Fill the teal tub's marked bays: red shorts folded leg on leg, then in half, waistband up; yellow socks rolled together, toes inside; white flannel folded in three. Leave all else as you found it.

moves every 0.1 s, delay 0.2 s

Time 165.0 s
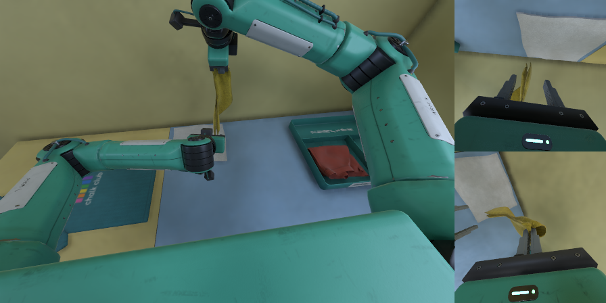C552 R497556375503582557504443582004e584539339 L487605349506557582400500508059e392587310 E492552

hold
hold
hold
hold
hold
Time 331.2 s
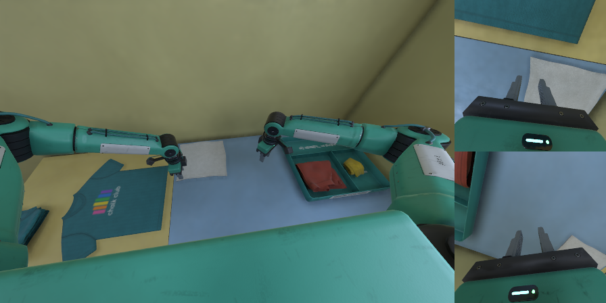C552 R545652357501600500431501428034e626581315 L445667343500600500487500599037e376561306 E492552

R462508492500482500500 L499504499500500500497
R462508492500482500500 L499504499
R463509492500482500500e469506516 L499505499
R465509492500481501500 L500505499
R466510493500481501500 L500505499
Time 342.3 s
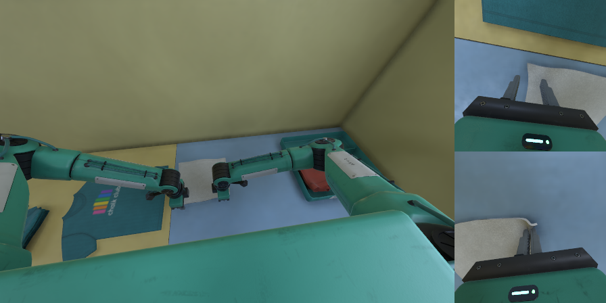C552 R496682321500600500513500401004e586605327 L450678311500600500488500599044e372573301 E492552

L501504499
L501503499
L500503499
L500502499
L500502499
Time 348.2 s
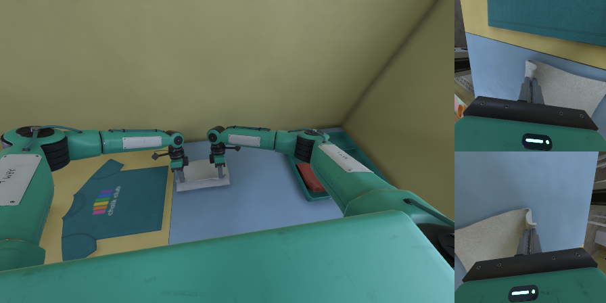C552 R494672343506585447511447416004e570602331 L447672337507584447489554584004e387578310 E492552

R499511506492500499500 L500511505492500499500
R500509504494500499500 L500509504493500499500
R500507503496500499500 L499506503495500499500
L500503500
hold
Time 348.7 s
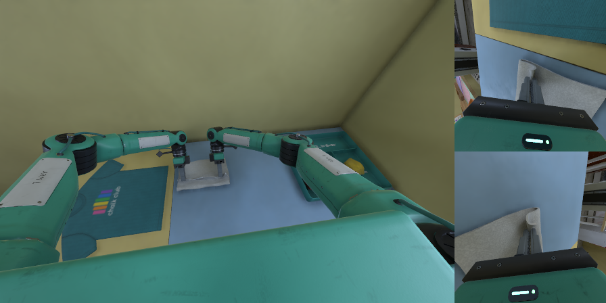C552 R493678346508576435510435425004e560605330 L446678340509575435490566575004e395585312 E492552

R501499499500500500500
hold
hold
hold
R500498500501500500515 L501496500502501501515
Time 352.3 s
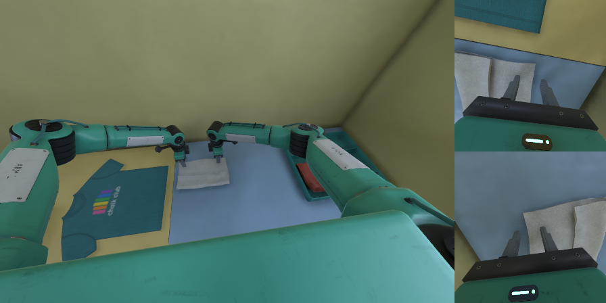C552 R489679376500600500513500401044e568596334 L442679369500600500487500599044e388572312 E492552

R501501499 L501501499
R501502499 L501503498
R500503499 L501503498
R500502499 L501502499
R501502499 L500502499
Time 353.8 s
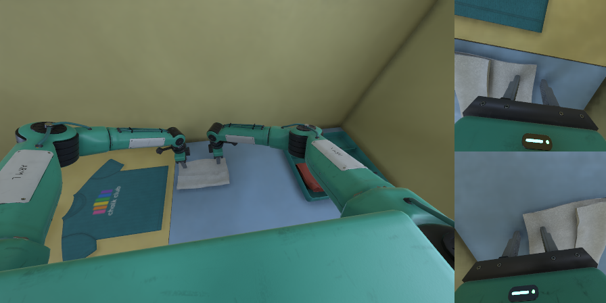C552 R489682376500600500513500401044e567597334 L443681368500600500487500599044e389574312 E492552

L501500499
hold
R501502499 L500501499
R501503499 L500502499
L500503499
R500503499
R500504499 L500503499
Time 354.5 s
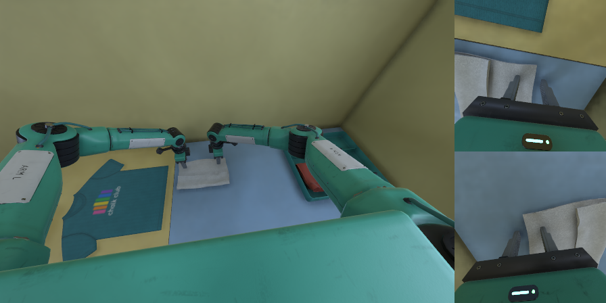C552 R489682376499600500513500401044e567597334 L442682369500600500487500599044e389574312 E492552

L500504499
R501504499
R501504499501500499492 L501504499501500500491
R501504497 L501504497
R501504496501500500488 L501504495501500500482
R501504495 L501504494
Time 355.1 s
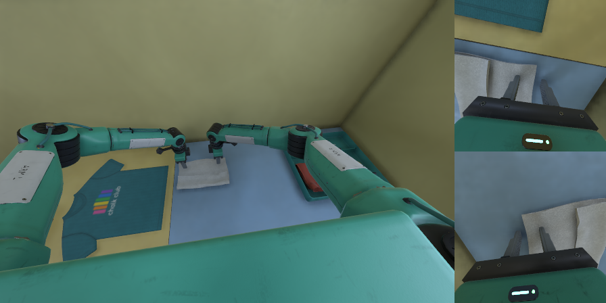C552 R489682376500600500513500401036e566597334 L442682369500600500487500599044e389575313 E492552

R502504496500500500490 L501504494500500501474
R502504495 L501504494
R502504496501501500493 L500504496501500500490
R502504495 L500504496501500500492
R502504495500500500495 L500504495501500500492
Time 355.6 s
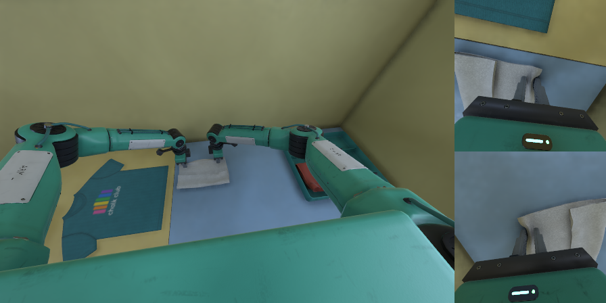C552 R489682374500600500512500401009e568597334 L443682367500600500487500599015e388574312 E492552

R502505494 L500504495500500500495
R502505495 L500504495
R502504495 L500504495
hold
hold
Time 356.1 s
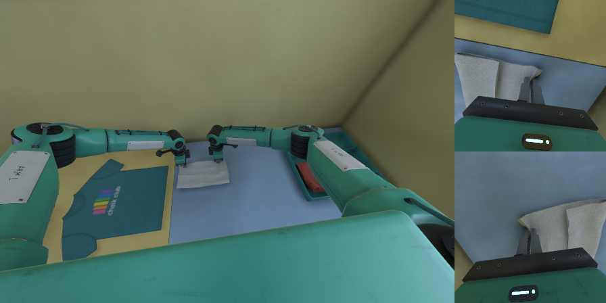C552 R489682373500600500512500401004e569598334 L443682365500600501487499599005e387574312 E492552

L500504497500501500490
R501505498
hold
hold
R502501496 L500500497
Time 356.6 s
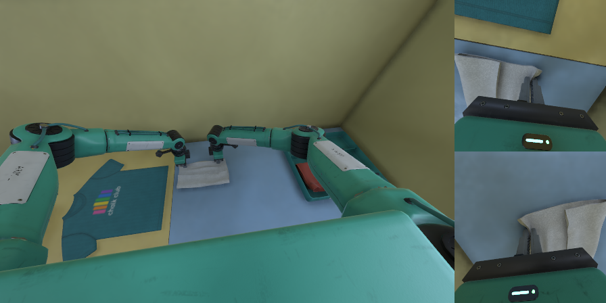C552 R489682373500600500512500401005e569598334 L443682365500600501488499599004e387574311 E492552

R502496493 L501495495499500501500
R502489491501500500500 L501488492500499501500
R502483489502500500500 L502482490502499501500
R503481487504500500500 L502480487503500500500
R503482486505500501500 L503482487505500501500
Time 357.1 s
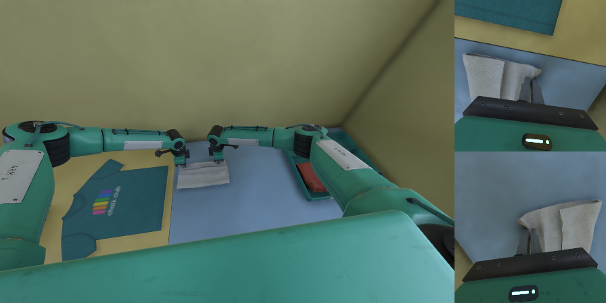C552 R490678369500600501512501401005e573596333 L443677361499600501487498599004e384570310 E492552

R503485486507500501500 L502485487507500501500
R502487487510500501500 L502486487510501501500e491487495
R502489487511500502500 L502489486511500502500
R502491487511500502500 L503492487511500502500
R503495488511500501500 L502495487511500502500
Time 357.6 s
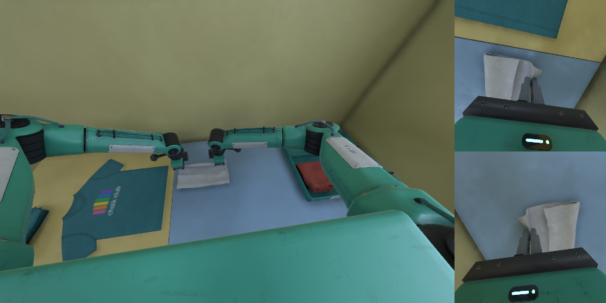C552 R491671363498599515513515402004e579593334 L444670355498599515488485598004e379565307 E492552

R502496489511500501500 L502496488511500502500
R502498488511500502500e504501499 L502498488511500501500
R502500487511500502500 L502500488511500501500
R502502488511500501500 L502502488511500502500
R503504488511500501500 L502504487511500502500
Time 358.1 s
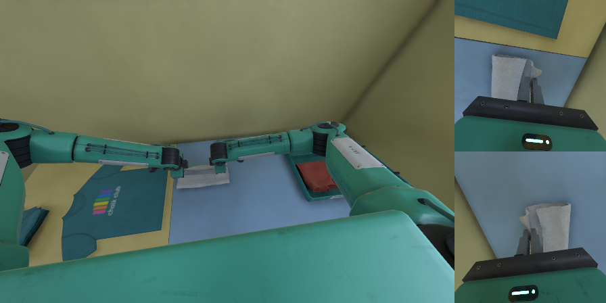C552 R492669356495593535512536407004e584593333 L445668349495594534488465593004e375564304 E492552

R503506487510500502500 L502506487511500502500
R502507488511501502500 L502507488511500502500
R502509488511501501500 L502509488511500502500e502518498
R502511488511500501500 L502510488511501501500e502520496
R502511489510500502500 L502511489510501501500e498527490
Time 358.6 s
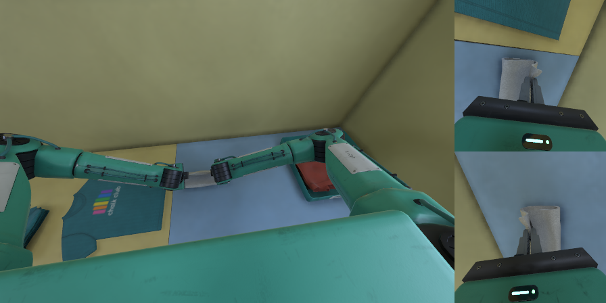C552 R493672350493584553510554416004e585598331 L446671343492585553489447584004e373573301 E492552

R502510490508500502500 L502511489509500501500e497530487
R501509492506500501500 L501509491507500501500e500523491
R501506494504500500500 L501506495504500501500e501513496
R501503497502500500500 L501503497502500501500
hold
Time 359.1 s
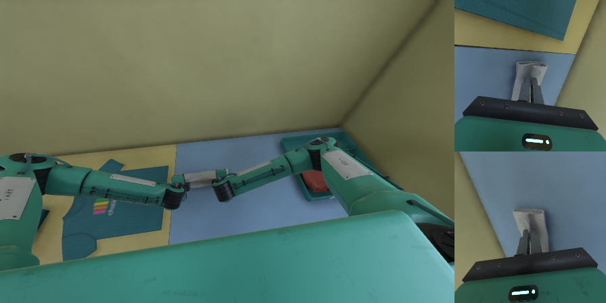C552 R493678345492575566510566426004e583606327 L447677338491575565491434575004e373587297 E492552

L501499499501500500500
hold
hold
R501496498499500500514 L500496499498500500514
R501493497497500500516 L500493497495500499516
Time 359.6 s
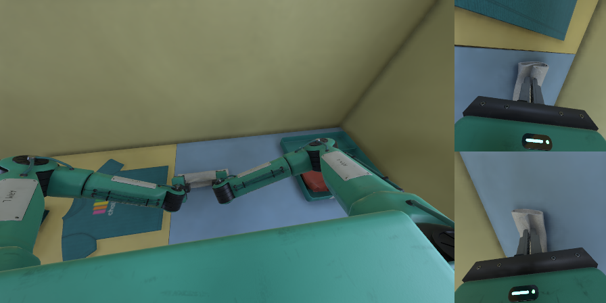C552 R493678345492575566510567426004e583606327 L447677337491574566491433574004e373587296 E492552

R501494495492500499500 L500494495491500498500
R501497493486500498504 L501497494487500498504
R502499492484499497500 L501499492484500498500
R502500490483499497500e502489505 L502501490482500498500e501482507
R502501488483500498500e501491504 L502501488483500498500e502484507
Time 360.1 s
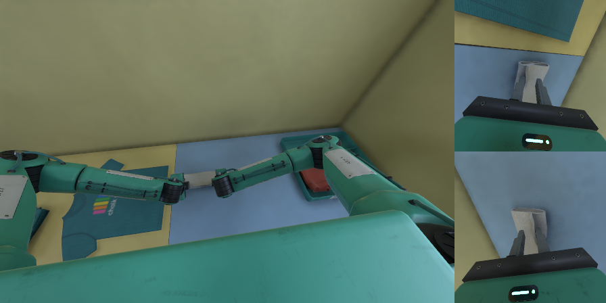C552 R494676343493584553511554416024e585604328 L447676335493585553489447584024e371583297 E492552

R502500487484500498504 L502500487484500498504e502486506
R503500486485500498500 L503500486485500498500
R502499485486500498504 L503499485486500498504
R502498484487500498500 L503497485487499498500
R502496485489500498500 L502496485489499498500
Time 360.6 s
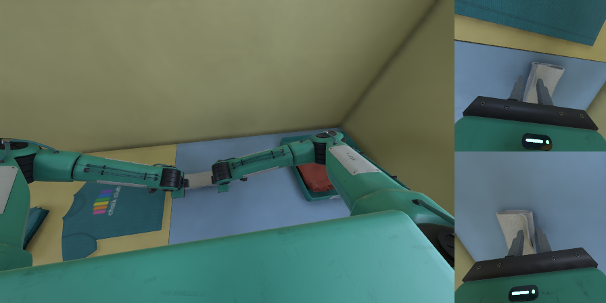C552 R495677336497597526512526404032e586600329 L448676328497597525488475596032e371575300 E492552

R503494489493503499500 L501495488493500499500
R504491494495508500505 L499493491496501500506
R505488496495512500500 L498490491496500500500
R506486496495515500504 L497487489495500499505
R506487497495516500500 L497486488495500499500
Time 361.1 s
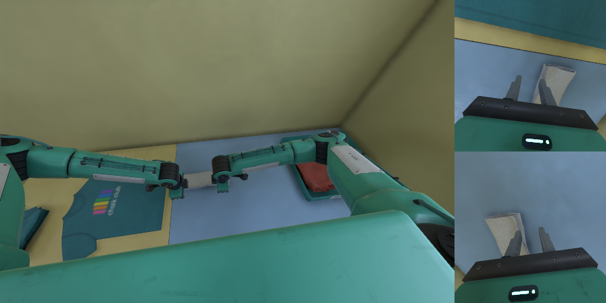C552 R496674330499600510505510401037e587600329 L448674322498600510488490599038e371572300 E492552

R505490498494517500500 L496486489495500500503
R505492500496517501500 L495485491496499500500
R505494502498517501505 L495485493497499499500e493487495
R505496502499517500500 L494485494498498500500e493487495
R504497504500518500500 L493485494499497500504
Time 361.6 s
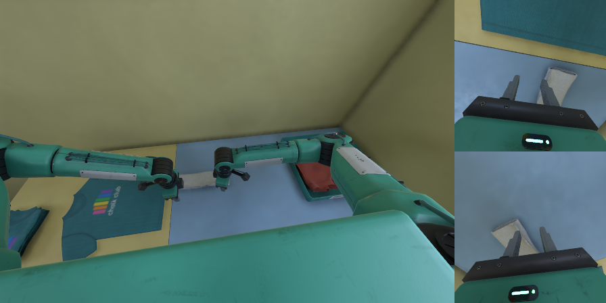C552 R498668330500600501473501404046e590600328 L445666317500600501487499599046e367567297 E492552

R503497506500518500500e502500499 L493485495500497500500
R503496508500517500503 L492485495500497500500
R503496509500517500500 L492485495500498500500
R504498508500517500500 L492486496500498500503
R503498509500518500500 L492485496500497500500
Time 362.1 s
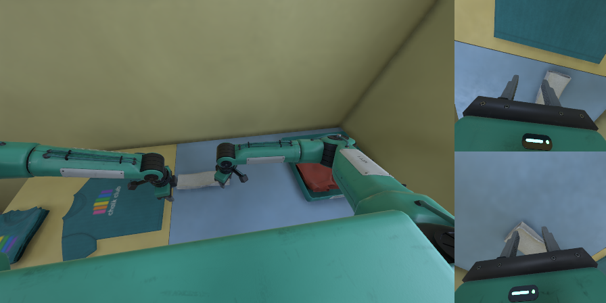C552 R500667333500600500443500418049e592601327 L441658315500600500482500598050e362561292 E492552

R502499509500518500503 L491485496500497501500
R502499509501517500500 L491486495500498501500
R502500509501517499500 L491486496500497500504
R501501509501518498500 L491486497500497500500
R501502509501518498500 L491486496500498500500
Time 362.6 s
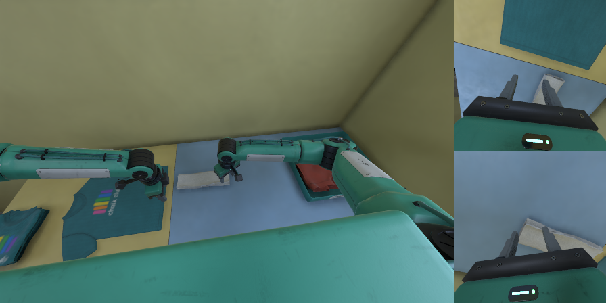C552 R502666339501600501419501442052e593604325 L436650313500600500477500597057e357557285 E492552

R500503509501517498500 L490486496500498500500
R500504510501517498505e493502501 L490487497500497500500
R500504510501516498500 L491488497
R500504509501514498497 L492489498500498500503
R500503507501511499500 L494491498
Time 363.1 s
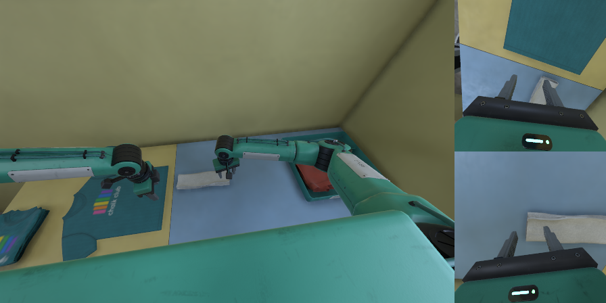C552 R502669344505600501404505472057e590606325 L430643311500600500472500596057e351553278 E492552

R501502505501507500500 L496494498
R501501502501503500500 L498496499
hold
R501499499500500500500
hold
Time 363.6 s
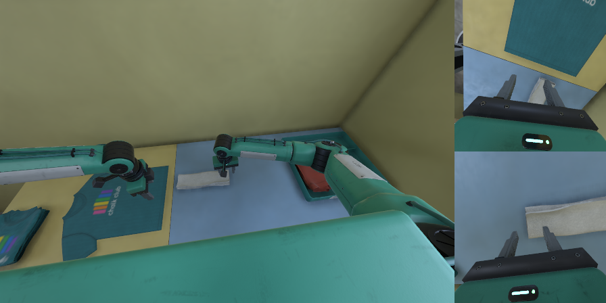C552 R501670347507600502401507487054e588607325 L427640311500600500471500596060e349552273 E492552

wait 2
R501503499500501503500
R502507498499502506500
R502511497499503509500
R502512497499503510500
R502510497499502509500
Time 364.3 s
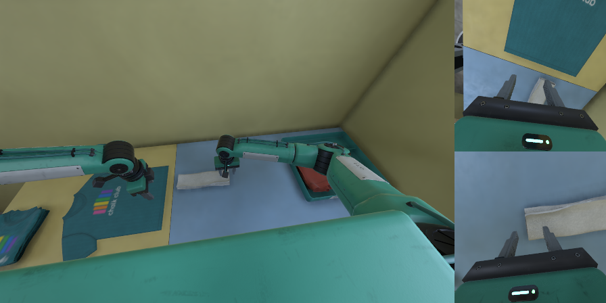C552 R502672347501600501401501489054e590609323 L427640311500600500471500596060e349552273 E492552

R501507498499502507500
hold
hold
hold
R500501499
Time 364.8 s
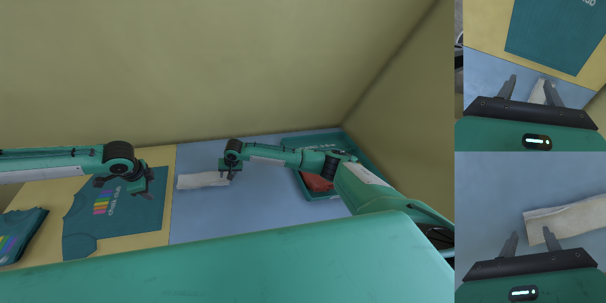C552 R502677346489599499401489493054e596612318 L427640311500600500471500596060e349552273 E492552

R501503498500500501500
R501505498
R500505499
R500505499
R501504499
R501504500
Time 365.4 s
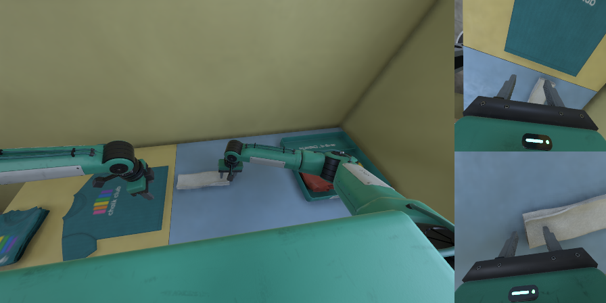C552 R502679346488599499401488493054e596613318 L427640311500600500471500596060e349552273 E492552

R501503500
R501502499
R500503499
R500503499
R501502499
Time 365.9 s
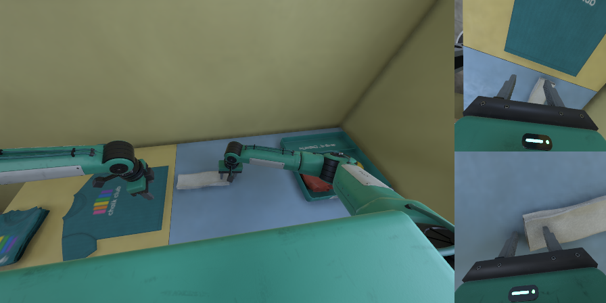C552 R502681346488599499401488493054e596614317 L427640311500600500471500596060e349552273 E492552

R501502499
R501503499
hold
R501499499500500500500
hold
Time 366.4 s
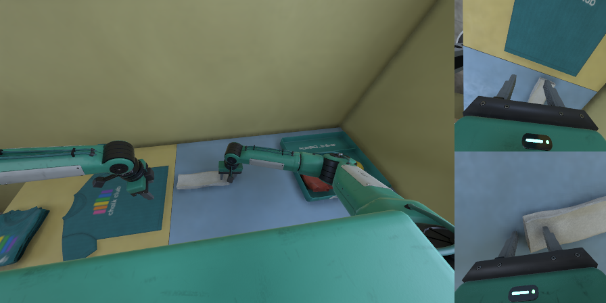C552 R502682346488599499401488493054e596614317 L427640311500600500471500596060e349552273 E492552

hold
hold
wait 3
R500502499
R500503499
R501503499
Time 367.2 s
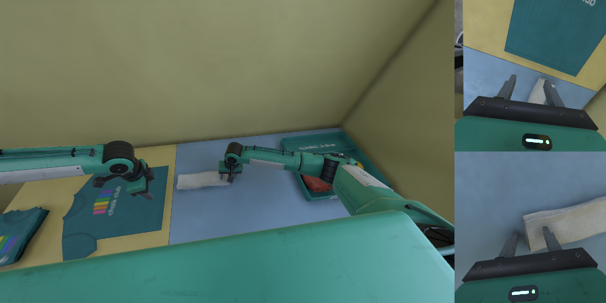C552 R502682346488599499401488493054e596614317 L427640311500600500471500596060e349552273 E492552

R501504499
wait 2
R500505499
R500505499500500499490
R499505499
R497504499500500500483
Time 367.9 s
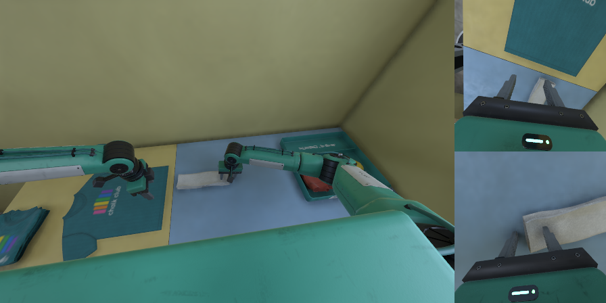C552 R502682347488599499401488493054e596615317 L427640311500600500471500596060e349552273 E492552

R497504499
R498505499500500499490
R497505498
R499505498500500499490
R497505498499500499490
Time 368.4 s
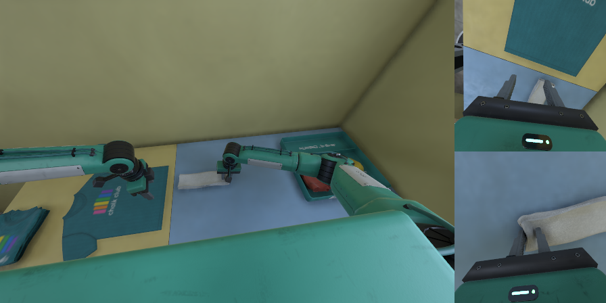C552 R500682347487599499401487492023e594615318 L427640311500600500471500596060e349552273 E492552

R497505499499501499492
R496505498500500500492
R497505499500500499495
R498505499500500499495
hold
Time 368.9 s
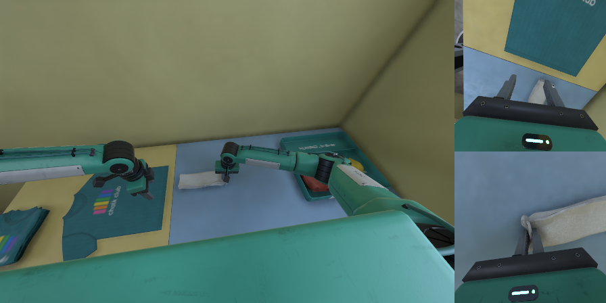C552 R498682346488599499401488492009e592615318 L427640311500600500471500596060e349552274 E492552

R500504498
hold
hold
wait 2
R504502501500497501500
R508499503499494502500
